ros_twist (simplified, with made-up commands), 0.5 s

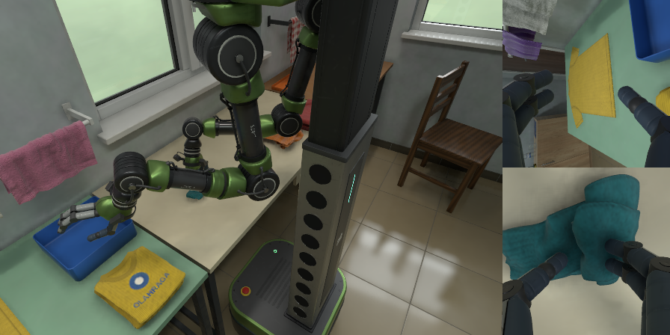R 390 76 190, 10 -28 -96, 31 -90 29, 40, tips 0 -29 146, 12 28 147, -12 28 147. L 333 562 387, 57 69 -44, -14 -45 -88, 70, tips 0 44 146, 12 -44 147, -12 -43 147. Base. Camera -326 715 979, 46 -64 -62, -82 -57 -3

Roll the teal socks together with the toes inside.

right_twist: {linear: {x: -0.001, y: 0.001, z: 0.033}, angular: {x: 0.30, y: 0.11, z: -0.01}}
right_gripper: {position: 0.040}
right_thumb: {thumb_x: 0.000, thumb_y: 0.000, thumb_z: 0.000}
right_index: {index_x: 0.000, index_y: 0.000, index_z: 0.000}
right_middle: {middle_x: 0.000, middle_y: 0.000, middle_z: 0.000}
left_twist: {linear: {x: 0.000, y: 0.000, z: 0.000}, angular: {x: 0.00, y: 0.00, z: 0.00}}
left_gripper: {position: 0.070}
left_thumb: {thumb_x: 0.000, thumb_y: 0.000, thumb_z: 0.000}
left_index: {index_x: 0.000, index_y: 0.000, index_z: 0.000}
left_middle: {middle_x: 0.000, middle_y: 0.000, middle_z: 0.000}
cmd_vel: {linear: {x: 0.000, y: 0.000}, angular: {z: 0.000}}
